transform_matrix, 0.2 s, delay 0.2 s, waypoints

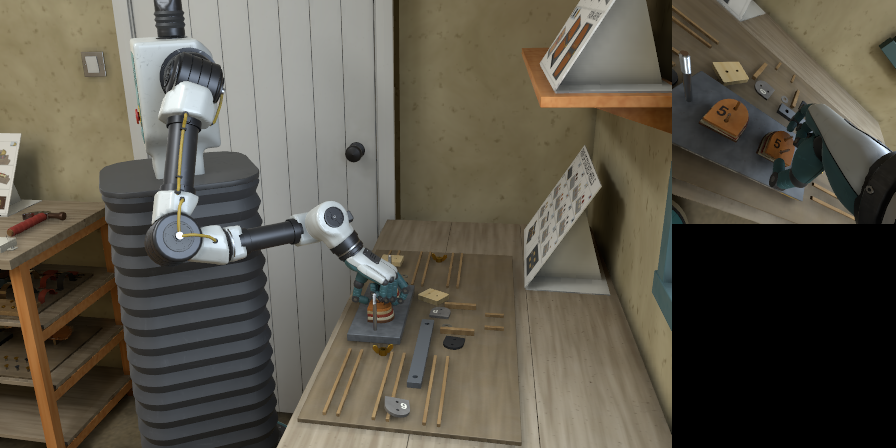R 328 -389 855, 0 0 -100, 85 -53 0, 31, tips 16 16 107, 16 78 108, 6 45 69, -10 41 60, -22 40 54. Base. Camera -143 -1591 1486, 28 90 -32, 95 -31 -4
matrix: 0.528 0.849 0.003 0.328 0.849 -0.528 0.001 -0.389 0.003 0.002 -1.000 0.855; gripper: 0.031; thumb: 0.016 0.016 0.107; index: 0.016 0.078 0.108; middle: 0.006 0.045 0.069; ring: -0.010 0.041 0.060; little: -0.022 0.040 0.054
base: 0.000 0.000 0.000

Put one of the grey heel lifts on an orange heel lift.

matrix: 0.528 0.850 0.003 0.327 0.850 -0.528 0.001 -0.389 0.003 0.002 -1.000 0.863; thumb: 0.017 0.016 0.108; middle: 0.006 0.044 0.074; ring: -0.010 0.040 0.066; little: -0.021 0.039 0.057
base: 0.000 0.000 -0.001
